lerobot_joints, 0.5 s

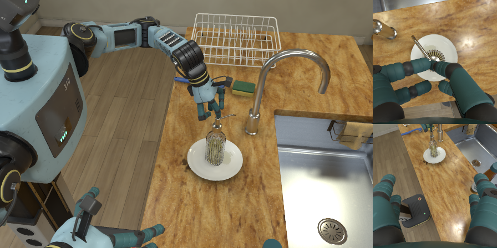R joints -5 63 49 124 -53 96 -115, 336 -281 431, 27 77 -58, 92 -38 -8, 112, tips 19 -66 131, 19 66 131, -19 66 131, -19 -66 131. L joints 58 57 -55 124 -120 89 -42, 487 196 237, 42 -6 -90, -17 -99 -1, 0, tips 1 -4 131, 19 -13 106, -19 -12 105, -19 13 106. Torso joints 861. Camera 476 -524 925, -8 70 -71, 99 12 0
{"right_j1.pos": -4.9, "right_j2.pos": 63.2, "right_j3.pos": 48.7, "right_j4.pos": 124.1, "right_j5.pos": -52.8, "right_j6.pos": 95.9, "right_j7.pos": -115.1, "right_grip.pos": 100, "right_thumb_x.pos": 18.6, "right_thumb_y.pos": -65.8, "right_thumb_z.pos": 131.2, "right_index_x.pos": 18.6, "right_index_y.pos": 65.7, "right_index_z.pos": 131.2, "right_middle_x.pos": -18.6, "right_middle_y.pos": 65.7, "right_middle_z.pos": 131.2, "right_ring_x.pos": -18.6, "right_ring_y.pos": -65.7, "right_ring_z.pos": 131.2, "left_j1.pos": 58.1, "left_j2.pos": 56.6, "left_j3.pos": -54.7, "left_j4.pos": 123.6, "left_j5.pos": -119.9, "left_j6.pos": 89.3, "left_j7.pos": -42.1, "left_grip.pos": 0, "left_thumb_x.pos": 1.1, "left_thumb_y.pos": -3.8, "left_thumb_z.pos": 131.1, "left_index_x.pos": 18.6, "left_index_y.pos": -12.9, "left_index_z.pos": 105.7, "left_middle_x.pos": -18.6, "left_middle_y.pos": -12.3, "left_middle_z.pos": 105.3, "left_ring_x.pos": -18.6, "left_ring_y.pos": 12.9, "left_ring_z.pos": 105.8, "t1.pos": 861.2}

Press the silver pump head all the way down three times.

{"right_j1.pos": -4.8, "right_j2.pos": 63.0, "right_j3.pos": 49.0, "right_j4.pos": 124.3, "right_j5.pos": -52.7, "right_j6.pos": 96.1, "right_j7.pos": -114.8, "right_grip.pos": 100, "right_thumb_x.pos": 18.6, "right_thumb_y.pos": -65.8, "right_thumb_z.pos": 131.2, "right_index_x.pos": 18.6, "right_index_y.pos": 65.7, "right_index_z.pos": 131.2, "right_middle_x.pos": -18.6, "right_middle_y.pos": 65.7, "right_middle_z.pos": 131.2, "right_ring_x.pos": -18.6, "right_ring_y.pos": -65.7, "right_ring_z.pos": 131.2, "left_j1.pos": 64.9, "left_j2.pos": 58.2, "left_j3.pos": -48.6, "left_j4.pos": 127.1, "left_j5.pos": -109.6, "left_j6.pos": 97.9, "left_j7.pos": -41.0, "left_grip.pos": 4, "left_thumb_x.pos": 0.7, "left_thumb_y.pos": 6.5, "left_thumb_z.pos": 133.6, "left_index_x.pos": 18.6, "left_index_y.pos": -13.4, "left_index_z.pos": 106.3, "left_middle_x.pos": -18.6, "left_middle_y.pos": -12.4, "left_middle_z.pos": 105.3, "left_ring_x.pos": -18.6, "left_ring_y.pos": 13.3, "left_ring_z.pos": 106.4, "t1.pos": 861.1}
